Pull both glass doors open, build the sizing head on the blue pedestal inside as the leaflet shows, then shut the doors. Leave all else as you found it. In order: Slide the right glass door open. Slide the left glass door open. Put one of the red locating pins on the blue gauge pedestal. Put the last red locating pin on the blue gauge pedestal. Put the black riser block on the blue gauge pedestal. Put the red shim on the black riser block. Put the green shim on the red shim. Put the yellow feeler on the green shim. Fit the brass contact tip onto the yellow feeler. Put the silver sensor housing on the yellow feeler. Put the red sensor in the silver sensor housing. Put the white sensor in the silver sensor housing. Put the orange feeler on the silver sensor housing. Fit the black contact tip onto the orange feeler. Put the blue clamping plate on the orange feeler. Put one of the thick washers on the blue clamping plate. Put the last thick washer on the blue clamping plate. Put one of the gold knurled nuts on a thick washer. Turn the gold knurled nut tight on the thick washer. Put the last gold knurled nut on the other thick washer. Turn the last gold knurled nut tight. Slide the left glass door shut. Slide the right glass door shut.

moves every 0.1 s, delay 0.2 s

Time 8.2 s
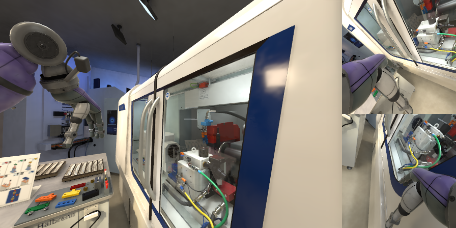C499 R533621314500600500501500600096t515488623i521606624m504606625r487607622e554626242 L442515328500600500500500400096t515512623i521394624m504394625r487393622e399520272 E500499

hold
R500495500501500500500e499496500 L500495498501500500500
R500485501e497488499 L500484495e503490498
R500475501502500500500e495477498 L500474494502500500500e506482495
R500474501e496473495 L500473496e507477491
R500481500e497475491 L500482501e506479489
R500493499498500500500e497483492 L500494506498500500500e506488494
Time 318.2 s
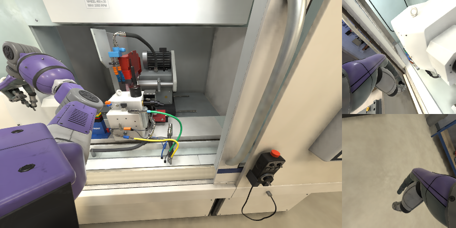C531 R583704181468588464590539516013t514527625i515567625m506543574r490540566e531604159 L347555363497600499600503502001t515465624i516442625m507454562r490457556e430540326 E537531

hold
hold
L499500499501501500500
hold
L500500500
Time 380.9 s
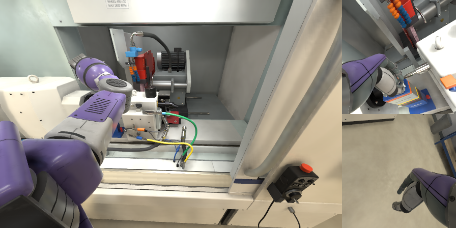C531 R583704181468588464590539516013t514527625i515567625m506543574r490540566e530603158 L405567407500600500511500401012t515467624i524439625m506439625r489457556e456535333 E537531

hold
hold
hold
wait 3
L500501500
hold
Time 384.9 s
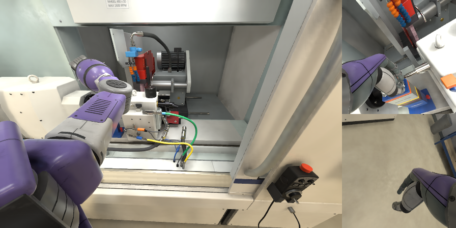C531 R583704181468588464590539516013t514527625i515567625m506543574r490540566e530604158 L405569407500600500511500401013t514467625i523440625m506439625r489457556e456536333 E537531

L500502500
L500503500
L500504500
L500504500
L500503500
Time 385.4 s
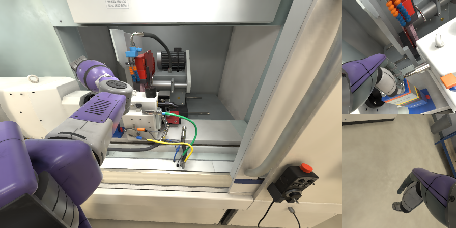C531 R583704181468588464590539516013t514527625i515567625m506543574r490540566e530604158 L405570407500600500511500401013t514467625i523440625m506439625r489457556e456536333 E537531

L500502500
hold
hold
hold
Lt501492498i499504499m500504498
Lt501500500i500501500m500501500
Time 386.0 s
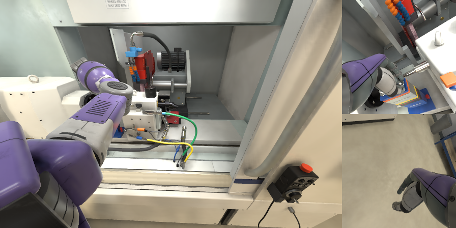C531 R583704181468588464590539516013t514527625i515567625m506543574r490540566e530604158 L405571407500600500511500401013t514467625i523440625m506439625r489457556e456537333 E537531

Lt500501500i500499500m500499500
Lt500501500i500498500m500498500
Lt499502500i500498500m500498500
Lt500502500i500497500m500497500
Lt500507500i500493500m500493500r500502504
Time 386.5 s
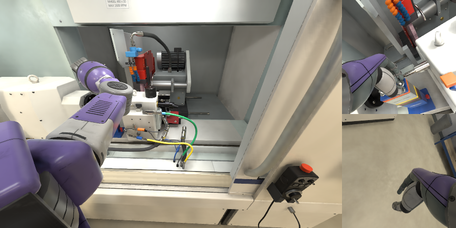C531 R583704181468588464590539516013t514527625i515567625m506543574r490540566e530604158 L405571407500600500511500401018t515470625i524437626m506437626r489457556e456537333 E537531

Li500494500m500494500r500501505
Lt500504500m500497500r501501505
Li500499500r501501505
Lr501501505
Lr500501504
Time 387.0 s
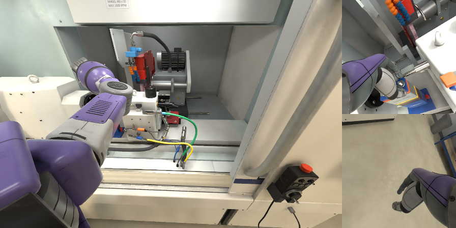C531 R583704181468588464590539516013t514527625i515567625m506543574r490540566e530604158 L405571407500600500511500401030t515476625i524431626m506431626r490459562e456537333 E537531

hold
hold
L500493498
L500479494
L500469486
L499467475
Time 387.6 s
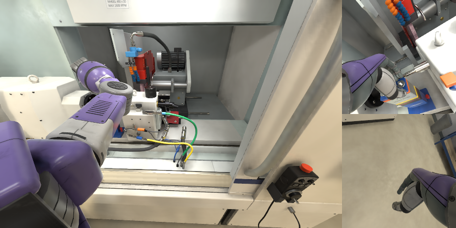C531 R583704181468588464590539516013t514527625i515567625m506543574r490540566e530603158 L405569407500600500511500401030t515476625i524431626m506431626r490460566e457535333 E537531

L499470470
L499476473500500500500
L499484482
L500493491
hold
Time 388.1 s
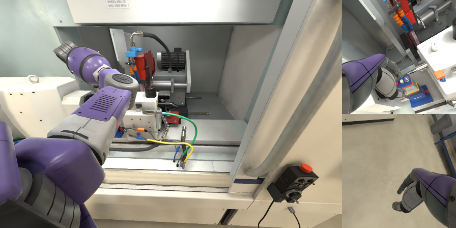C531 R583704181468588464590539516013t514527625i515567625m506543574r490540566e530603158 L405554395500600501511501401030t515476625i524431626m506431626r490460566e462531333 E537531

hold
L499500500
Lt501501500i500498500m500500499
Lt500508501i499490502m499508494
Lt500521501i496478501m499519478
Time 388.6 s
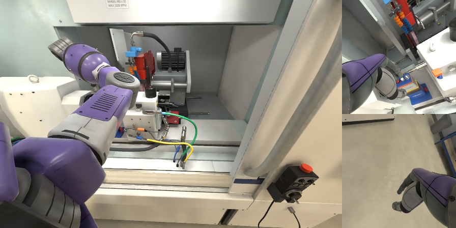C531 R583704181468588464590539516013t514527625i515567625m506543574r490540566e530604158 L405553394500600500511500401030t515476625i524431626m506431626r490460566e462530333 E537531

Lt500528500i493471499m500524461
Lt500527498i493476497m501516459
Lt500518497i495485497m501504476
Lm501501490
Lm500500495
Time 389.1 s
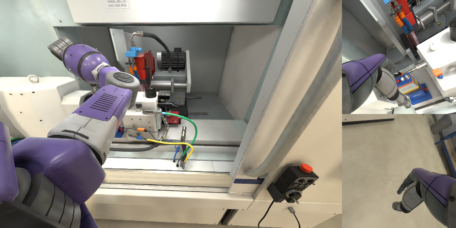C531 R583704181468588464590539516013t514527625i515567625m506543574r490540566e530604158 L405553394500600500511500401064t515507625i517398625m506457582r490460566e462530333 E537531

Li500499500
hold
L496500493500498500500t500490501i500513502
L489501479500495500500t500484502i500512502e506501500
L482503464500491500500t500484501i500511501e507503500
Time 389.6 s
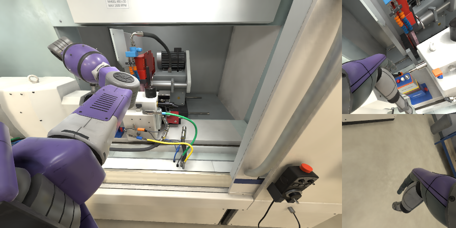C531 R583704181468588464590539516013t514527625i515567625m506543574r490540566e530604158 L405553394500600500511500401071t515512623i515394624m506456574r490460566e462531333 E537531

L477504455500489500500t500488500i500509500e504505500
L473504450500489500500t500489500i500511500
L472505448499488500500t500487500i500511500
L472506448499488500500t500488500i500511500
L471507447499487500500t501500500i499504500
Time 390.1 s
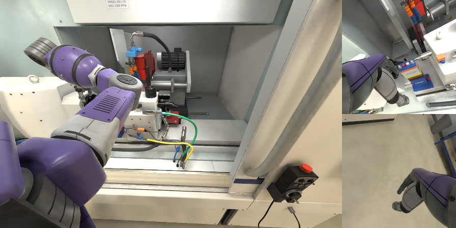C531 R583704181468588464590539516013t514527625i515567625m506543574r490540566e530604158 L394555373500600501527501404039t515490624i515415626m506456574r490460566e463533333 E537531

L471507447499486500500t500494499i500508499m500500499r500500499
L471507447499486500500t500501500i500503500m500501500r500500501
L472508448500486500500t500497500i500504500m500500501r500500501
L472509449500485500500t500496500i500505500m500500501r500500501e478500498
L471511449499484500500t501484497i502516497m500500497r500500497
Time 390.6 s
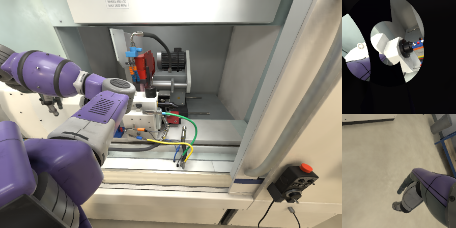C531 R583704181468588464590539516013t514527625i515567625m506543574r490540566e530604158 L380558346500600501549501413025t515482624i515425625m506457574r490460566e455536333 E537531

L472512450499485500500t500499500i500502500m500500499r500500499
L472513450499484500500i500496500m500500501
L472515450499483500500i499492501m500500502
L472517450499483500500r500500501
L472519451500483500500
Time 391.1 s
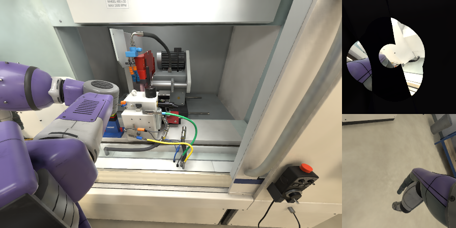C531 R583704181468588464590539516013t514527625i515567625m506543574r490540566e530603158 L365564320500600501571501430020t515478624i516429625m506457574r490460565e441536331 E537531

L473521452500484500500
L474522452499485500500
L475523453499487501500
L476525454500488501500
L476527453500488500500
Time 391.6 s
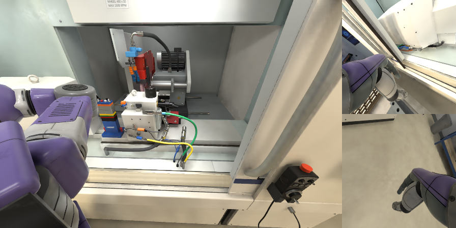C531 R583704181468588464590539516013t514527625i515567625m506543574r490540566e530603158 L351575295500600500588500453022t515480624i515428625m506457574r490460566e426537324 E537531

L476527452499488500500
L476528453499488501500
L477528454500489501500
L477529454500489500500
L478529454499490500500
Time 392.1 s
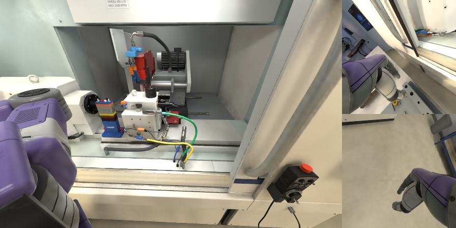C531 R583704181468588464590539516013t514527625i515567625m506543574r490540566e530603158 L339589271500600500596500472022t515480624i515428625m506457574r490460566e409537313 E537531

L478529456499490501500
L480527460500490501500
L483524464500490501500
L486519472499492501500
L491513481499495500500
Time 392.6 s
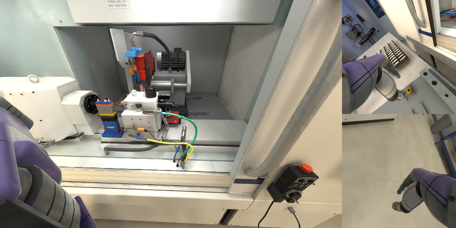C531 R583704181468588464590539516013t514527625i515567625m506543574r490540566e530603158 L328603249500600501599500490022t515480624i515428625m506457574r490460566e396538296 E537531

L496506492
L499501498500499501500
hold
hold
hold
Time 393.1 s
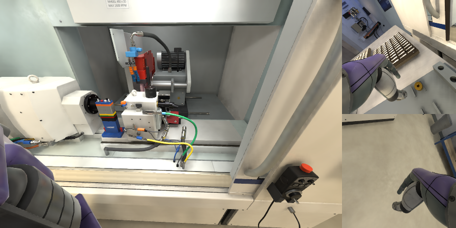C531 R583704181468588464590539516013t514527625i515567625m506543574r490540566e530603158 L325608242500600500600500496022t515480624i515428625m506457574r490460566e393538292 E537531

L500512507
L500524514
L500529518500500499500
L500527516
L500524510
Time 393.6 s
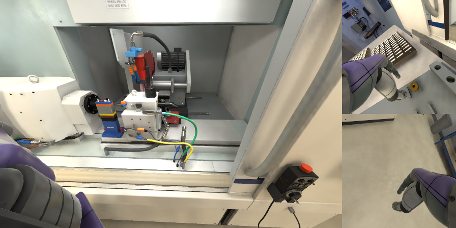C531 R583704181468588464590539516013t514527625i515567625m506543574r490540566e530603158 L325615246500600500600500496022t515480624i515428625m506457574r490460566e394539293 E537531

L501520505
L500517502
L500514501
L500509501
hold
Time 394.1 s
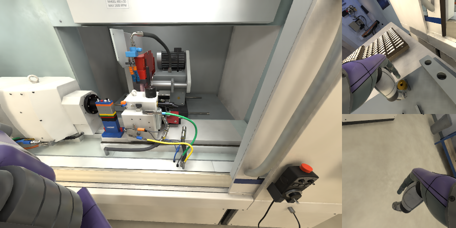C531 R583704181468588464590539516013t514527625i515567625m506543574r490540566e530603158 L325626249500600500600500496022t515480624i515428625m506457574r490460566e393541291 E537531

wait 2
Lt500494500i500504500
hold
Lt500494500
Lt500495500i500504500
Lt500496500
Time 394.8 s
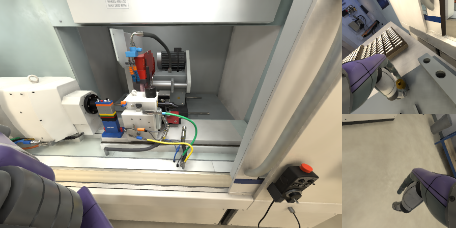C531 R583704181468588464590539516013t514527625i515567625m506543574r490540566e530603158 L325626249500600500600500496016t515475624i516431625m506457574r490460566e393541291 E537531

Lt500501500i500504500
Li500501500
Lt500494499i500504499m500500499r500500499
Lt501488497i501509497m500500497r500500497
Lt501484496i501513496
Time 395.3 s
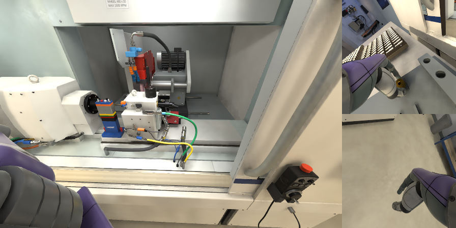C531 R583704181468588464590539516013t514527625i515567625m506543574r490540566e530603158 L325626249500600500600500496014t515474625i516434625m506457574r490460566e393541291 E537531

Lm500500497r500500497
Lm500500497r500500497
Lm500500497
Lm500500497r500500497
hold
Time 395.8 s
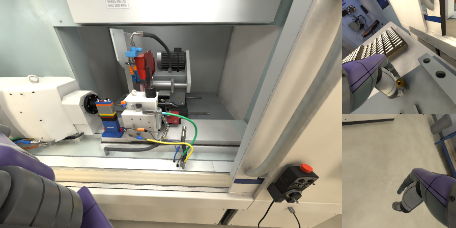C531 R583704181468588464590539516013t514527625i515567625m506543574r490540566e530603158 L325626249500600500600500496010t515471624i515435625m506457570r490460561e393541291 E537531

L500494500m500500497r500499497
L500482500
L500467500m500500497r500499498
L502454503
L505449511m500499498r500499498
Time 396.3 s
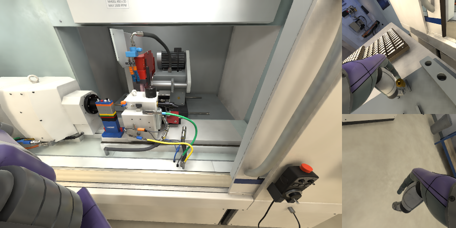C531 R583704181468588464590539516013t514527625i515567625m506543574r490540566e530603158 L325620249500600500600500496010t515471624i515435625m507457565r490459557e394540294 E537531

L511453524500501500500
L516461535
L519466541500501500500
L521468545500502499500
L521470544
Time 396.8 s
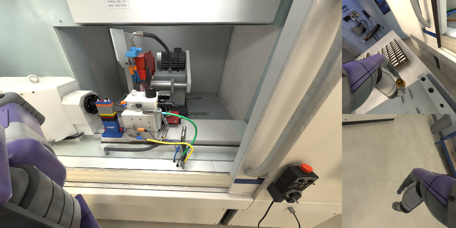C531 R583704181468588464590539516013t514527625i515567625m506543574r490540566e530603158 L331597262500600500600500495010t515471624i515435625m507456563r490458556e406536310 E537531

L521470545500502500500
L521471545
L521472546500502500500
L521474547
L521476547500502499500
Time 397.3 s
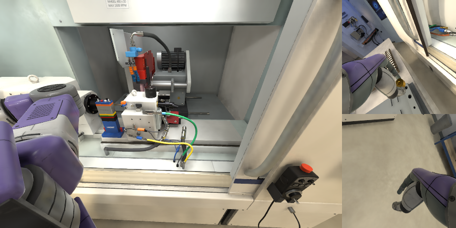C531 R583704181468588464590539516013t514527625i515567625m506543574r490540566e530603158 L342582286499600499600501492010t515471624i515435625m507456563r490458556e426535324 E537531

L522476549500502499500
L522478549500502500500e536503512
L522480549500502500500
L522482549500502500500
L523484550500503499500
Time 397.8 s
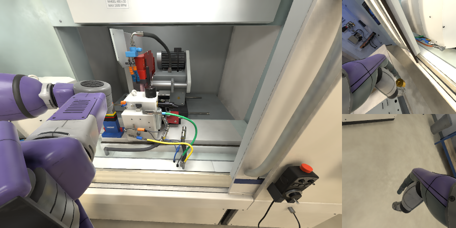C531 R583704180468588464590539516013t514527625i515567625m506543574r490540566e530603158 L353570310499600499599501489010t515471624i515435625m507456563r490458556e445536331 E537531

L524486551
L524487552500502500500
L524489553501503500500
L524491552
L524491552500502500500
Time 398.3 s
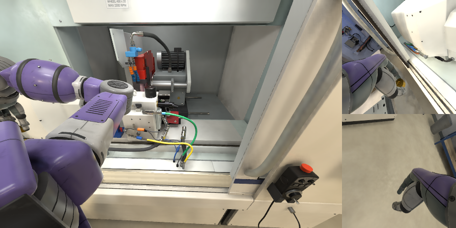C531 R583704181468588464590539516013t514527625i515567625m506543574r490540566e530603158 L364563334500600499599500486010t515471624i515435625m507456563r490458556e457536333 E537531

L524492552500502500500t500487496m500499499r500499500
L524493553500502500500
L523494552500502500500
L522495550501502500500
L521496546501502500500
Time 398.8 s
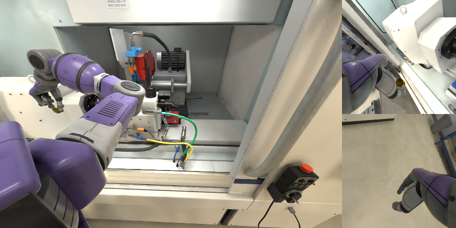C531 R583704181468588464590539516013t514527625i515567625m506543574r490540566e530603158 L378559364499600499598500482011t514471624i515435625m507455563r490457556e466537333 E537531

L519497541
L516498533
L510498522501501499500
hold
L500499501
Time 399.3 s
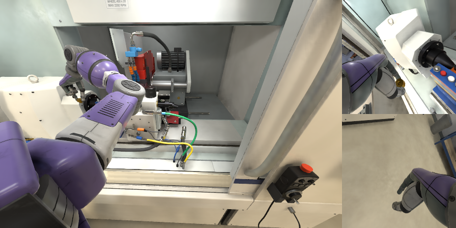C531 R583704180468588464590539516013t514527625i515567625m506543574r490540566e530603158 L386558382500600499598500480011t514471624i515435625m507455562r490457556e465536333 E537531

hold
hold
B501502499
B502508494
L500501501 B504517488
B506525483
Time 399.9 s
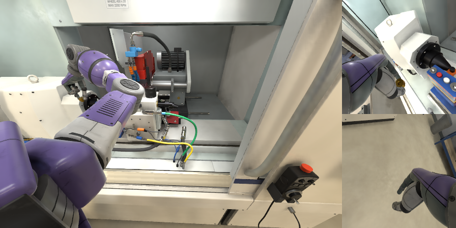C531 R583704181468588464590539516013t514527625i515567625m506543574r490540566e529603159 L386557383500600500598500480011t514471624i515435625m507455562r490457556e465535334 E537531

B507529481
B508530480
B507528481
B506523485
B504514490
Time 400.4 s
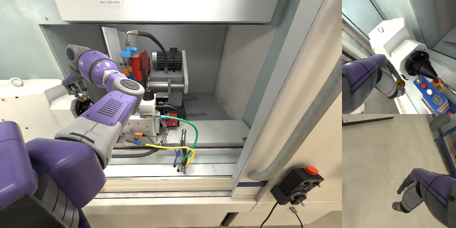C531 R583703180468588464591539516013t514527625i515567625m506543574r490540566e529603159 L387558383500600500598500480011t514471624i515435625m507455562r490457556e465535334 E537531

hold
hold
hold
hold
hold
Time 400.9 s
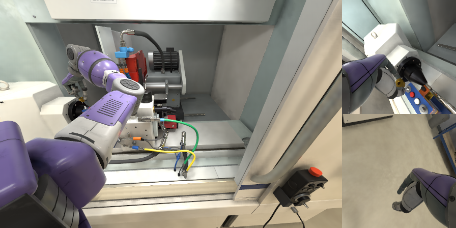C531 R583704181468588464590539516013t514527625i515567625m506543574r490540566e530603158 L387558383500600500598500480011t514471624i515435625m507455562r490457556e465535333 E537531

hold
hold
hold
hold
hold
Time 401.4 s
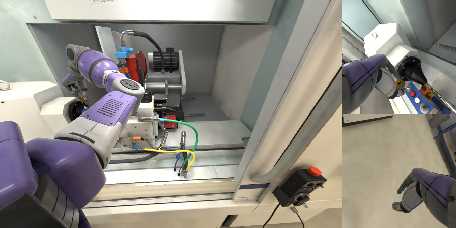C531 R583704181468588464590539516013t514527625i515567625m506543574r490540566e530603158 L387558383500600500598500480011t514471624i515435625m507455562r490457556e465535333 E537531

L499507501
L498513501
L497515501
L497512501
L498507500
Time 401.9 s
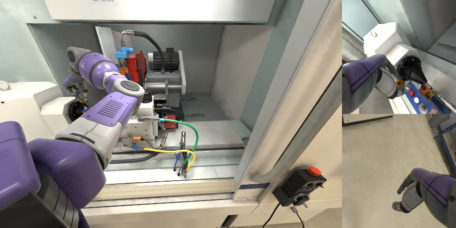C531 R583704181468588464590539516013t514527625i515567625m506543574r490540566e530603158 L386561383500600500598500480011t514471624i515435625m507455562r490457556e465538333 E537531

hold
hold
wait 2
L501500500
L501501500
L501502500
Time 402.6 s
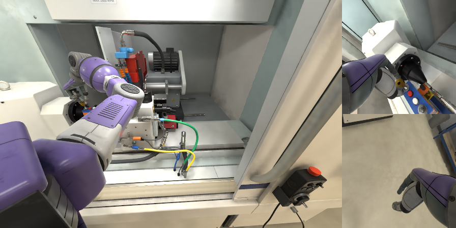C531 R583704181468588464590539516013t514527625i515567625m506543574r490540566e530603158 L385564383500600500598500480011t514471624i515435625m507455562r490457556e465539333 E537531

L500502500
L500502500
L500502500
L500502500
L500503500
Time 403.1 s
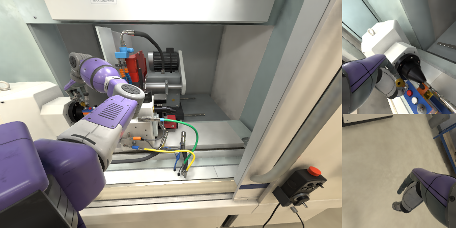C531 R583704181468588464590539516013t514527625i515567625m506543574r490540566e530603158 L386565383500600500598500480011t514471624i515435625m507455562r490457556e465540333 E537531

L500504500
L500504500
L500504500
L500503500
hold
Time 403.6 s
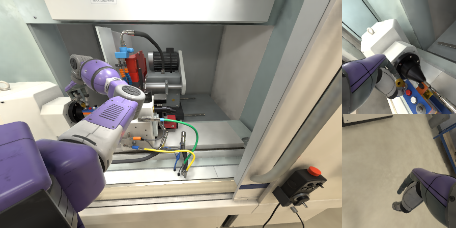C531 R583704181468588464590539516013t514527625i515567625m506543574r490540566e530603158 L386566383500600500598500480011t514471624i515435625m507455562r490457556e465541333 E537531

hold
hold
hold
L500500500500522500500t502487497i502512497
L501500500500543500500
L501499499500553500500t502488497i502511497
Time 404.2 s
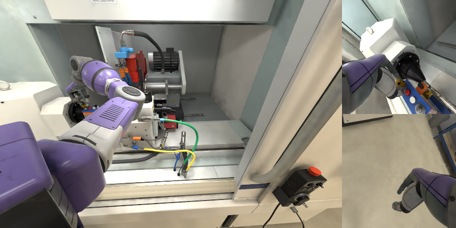C531 R583703180468588464590539516013t514527625i515567625m506543574r490540566e530603158 L386567384500600499597500478011t514471624i515435625m507455562r490457556e466541333 E537531

L500500500500554500500t501489497i502511497
L499500500500555500500t501490497i502511497
L500500500500555500500e463480498
L500500501500555500500
L500499501500555500500
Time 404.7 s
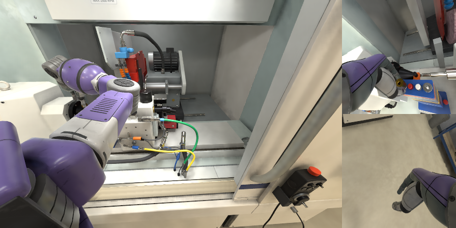C531 R583704181468588464590539516013t514527625i515567625m506543574r490540566e530603158 L386567383500600499540500408011t515471624i515435625m507455562r490457556e457532333 E537531

L500500500500551500500
L500499500500549499500
L500499500500534499500
L500500500501516499500t499488497i501508498
hold
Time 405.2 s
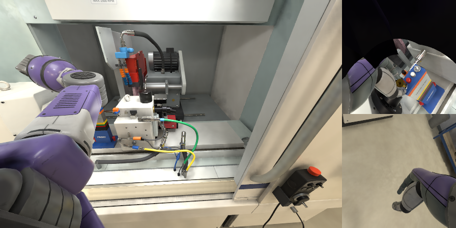C531 R583704181468588464590539516013t514527625i515567625m506543574r490540566e530603158 L386567383499600499453499412012t516472624i516436625m507455562r490457556e431528327 E537531

L501499500500500500500
hold
Lt499489497i501508498
L500500501t500495499i501504499
L500501501500498500500t500501500i500499500
